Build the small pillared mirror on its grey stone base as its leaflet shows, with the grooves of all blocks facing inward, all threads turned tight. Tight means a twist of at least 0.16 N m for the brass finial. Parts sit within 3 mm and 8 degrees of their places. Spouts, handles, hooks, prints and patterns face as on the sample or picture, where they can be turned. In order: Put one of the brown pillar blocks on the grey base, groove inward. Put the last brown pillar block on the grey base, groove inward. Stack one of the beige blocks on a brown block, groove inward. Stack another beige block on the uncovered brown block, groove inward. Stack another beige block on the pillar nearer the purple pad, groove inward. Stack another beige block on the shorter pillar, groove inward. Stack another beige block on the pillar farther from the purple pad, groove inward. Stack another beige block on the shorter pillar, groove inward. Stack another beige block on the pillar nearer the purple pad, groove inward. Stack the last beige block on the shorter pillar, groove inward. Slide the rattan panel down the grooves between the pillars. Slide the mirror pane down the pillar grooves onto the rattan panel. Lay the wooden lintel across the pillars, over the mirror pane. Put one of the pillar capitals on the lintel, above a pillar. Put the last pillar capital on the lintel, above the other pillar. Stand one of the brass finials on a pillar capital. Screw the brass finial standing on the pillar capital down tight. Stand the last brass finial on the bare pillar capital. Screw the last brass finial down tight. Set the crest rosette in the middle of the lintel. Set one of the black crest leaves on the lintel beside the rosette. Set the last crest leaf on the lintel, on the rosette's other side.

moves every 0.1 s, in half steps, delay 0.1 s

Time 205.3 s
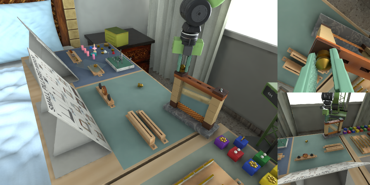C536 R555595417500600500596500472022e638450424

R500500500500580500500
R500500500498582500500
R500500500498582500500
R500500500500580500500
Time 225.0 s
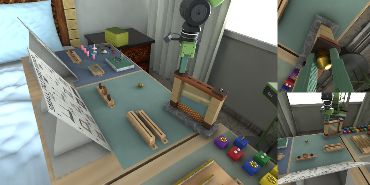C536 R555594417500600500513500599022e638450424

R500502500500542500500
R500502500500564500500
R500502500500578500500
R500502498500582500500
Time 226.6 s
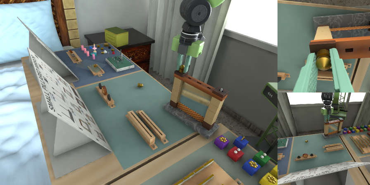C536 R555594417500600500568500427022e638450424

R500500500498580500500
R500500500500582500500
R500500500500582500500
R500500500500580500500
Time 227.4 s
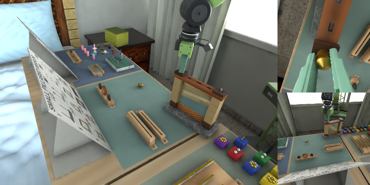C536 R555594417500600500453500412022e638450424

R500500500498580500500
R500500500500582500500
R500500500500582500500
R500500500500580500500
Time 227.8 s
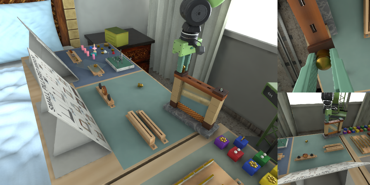C536 R555595417500600500410500455022e638450424

R500500500500580500500
R500500500500582500500
R500500500500582500500
R500500500500580500500
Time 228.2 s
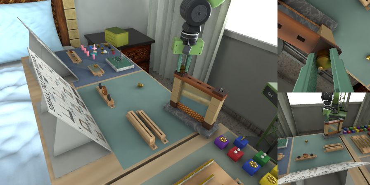C536 R555595417500600500401500516022e638450424

R500500500500580500500
R500500500500582500500
R500500500500582500500
R500500500498580500500
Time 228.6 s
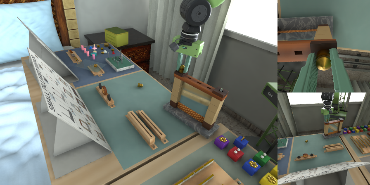C536 R555595417500600500429500570022e638450424

R500500500498570500500
R500500500500554500500
R500500500500532500500
R500500500500512500500
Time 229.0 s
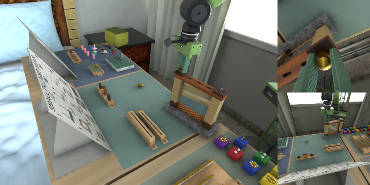C536 R555595417500600500469500595022e638450424

hold
hold
R500500500500500500510
hold
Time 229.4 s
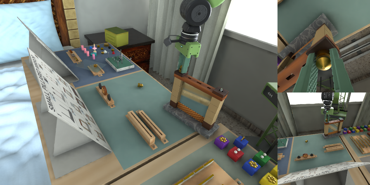C536 R555595417500600500471500596022e638450424

hold
hold
R500500500500498500500
R500498500500484500500
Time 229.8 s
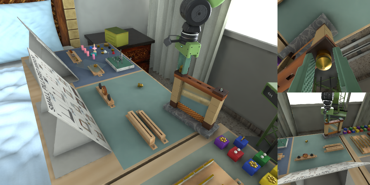C536 R555595417500600500471500596032e638450424

R500498500500468500500
R500500500500446500500
R500500500500428500500
R500500500500420500500
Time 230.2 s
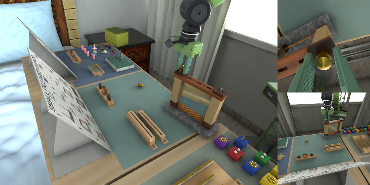C536 R555594417500600500437500577032e638450424

R500500500500420500500
R500500500500420500500
R500500500500420500500
R500500500500420500500
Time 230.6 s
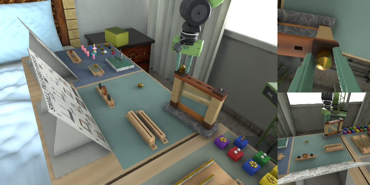C536 R555594417500600500404500527032e638450424

R500500500500420500500
R500500500500420500500
R500500500500420500500
R500500500500418500500
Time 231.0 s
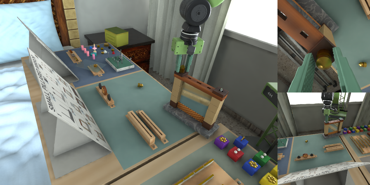C536 R555594417500600500406500466032e637450424

R500500500500418500500
R500500500500420500500
R500500500500420500500
R500500500500420500500
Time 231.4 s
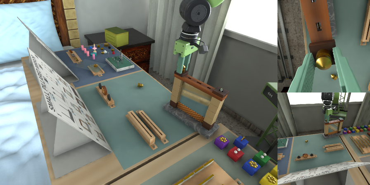C536 R555594417500600500443500418032e637450424

R500500500500420500500
R500500500500420500500
R500500500500420500500
R500500500500420500500
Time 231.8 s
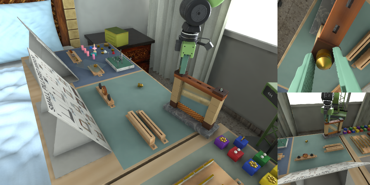C536 R555594417500600500501500400032e637450424

R500500500500418500500
R500500500500418500500
R500500500500424500500
R500500500500440500500
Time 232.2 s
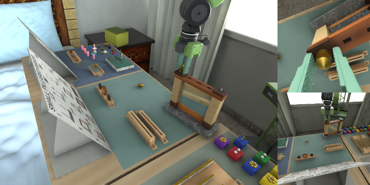C536 R555594417500600500558500419032e638450424

R500500500500458500500
R500500500500478500500
hold
hold
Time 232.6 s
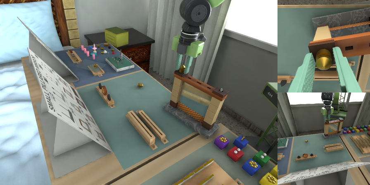C536 R555594417500600500573500432032e638450424

R500500500500500500500
hold
R500500500500500500482
hold
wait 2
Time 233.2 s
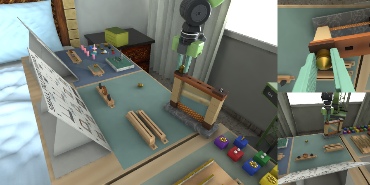C536 R555594417500600500573500432023e638450424

hold
hold
R500500500500502500500
R500504500500516500500
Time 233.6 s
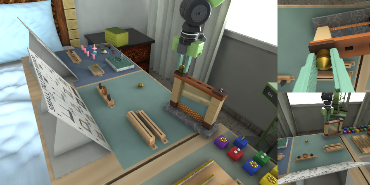C536 R555594417500600500573500432022e638450424

R500508500500532500500
R500510500500550500500
R500510500500564500500
R500510500500568500500
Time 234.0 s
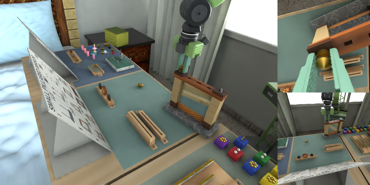C536 R555594417500600500545500411022e637450424

R500510500500570500500
R500510500500572500500
R500510500500570500500
R500510500500570500500
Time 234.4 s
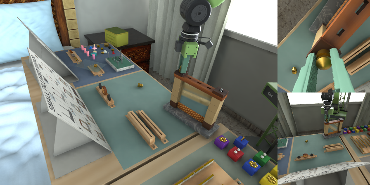C536 R555594417500600500493500400022e637450424

R500510500500570500500
R500510500500570500500
R500510500500572500500
R500510500500572500500
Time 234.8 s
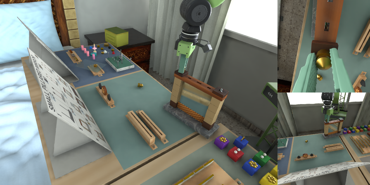C536 R555594417500600500444500417022e638450424

R500510500500568500500
R500510500500556500500
R500510500500544500500
R500510500498530500500
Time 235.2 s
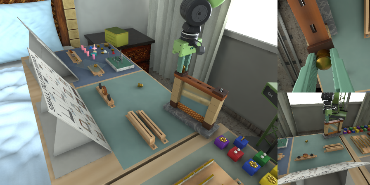C536 R555595417500600500415500447023e638450423

R500508500498520500500
R500508500500514498500
R500500500500500500500
hold
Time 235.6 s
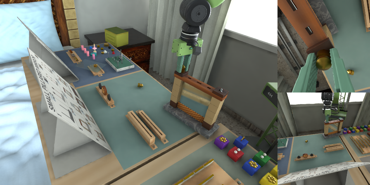C536 R555595417500600500411500454023e638450424

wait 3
R500504500
R500508500
R500510500500504500500
R500510500500510500500
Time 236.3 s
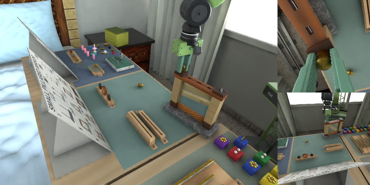C536 R555595417500600499411499455023e637450424

R500510500500514500500
R500508500500514500500
R500504500500510500500
R500500500
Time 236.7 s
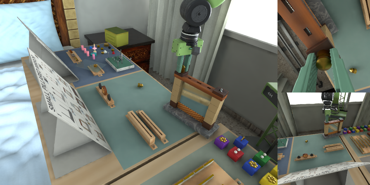C536 R555595417500600500408499462023e637450424

hold
hold
R500500500500502500511
hold
hold
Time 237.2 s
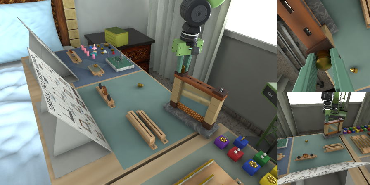C536 R555595417500600500407500463031e637450424

hold
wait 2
R500500500500500500480
hold
hold
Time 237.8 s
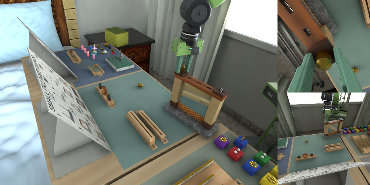C536 R555595417500600500407499463031e637450424

hold
hold
hold
R500502500500508500500
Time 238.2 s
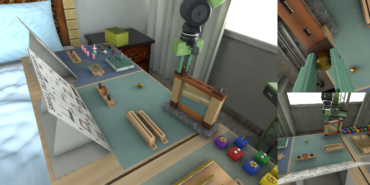C536 R555595417500600500407499463023e637450424

R500506500500522500500
R500508500500534500500
R500508500500538500500
R500508500498536500500
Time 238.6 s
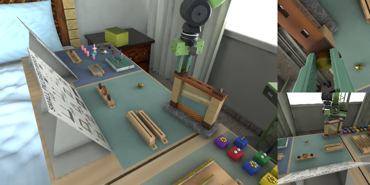C536 R555595417499600500402499480022e637450424

R500506500498536500500
R500506500500536500490
R500506500500538500500
R500506500500534500500
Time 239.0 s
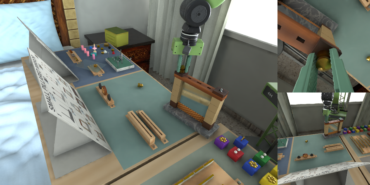C536 R555595417499600499400500503021e637450424

R500500500500492500500
hold
hold
hold
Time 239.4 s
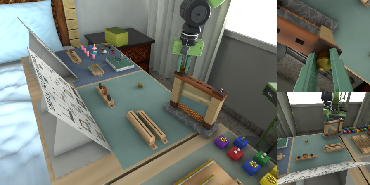C536 R555595417500600499400500507021e637450424

hold
R500504500
R500508500
R500510500500504500500
R500510500500510500500
R500510500500514500500
R500508500500516500500
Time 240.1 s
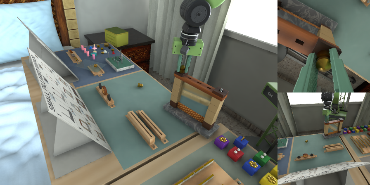C536 R555595417500600499401500511021e637450424

R500504500
R500502500
R500500500
hold
R500500500500504500500
hold
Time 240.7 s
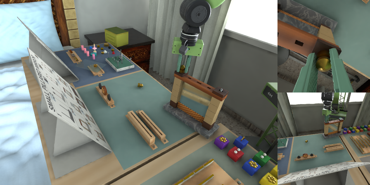C536 R555595417500600499401500515021e637450424

R500500500500504500512
hold
hold
hold
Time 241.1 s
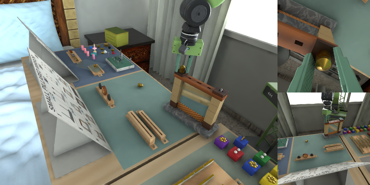C536 R555595417500600499401500517033e637450424

hold
hold
R500490500500500500505
R500474500
R498458500
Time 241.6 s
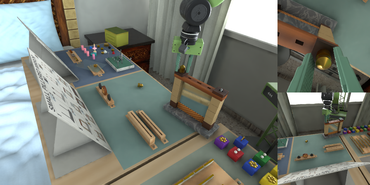C536 R555592417500600500401500517038e639449424

R494452504500498500500
R482474520500490500500
R466504536502480500500
R455534549504462500500
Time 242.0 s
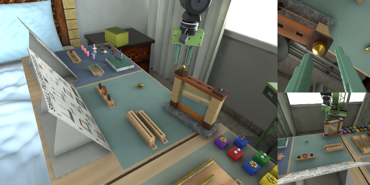C536 R551587421500600500400500509038e640449426

R453550553504448500500
R451556555504442502500
R451558555504442502500
R451558553504442502500
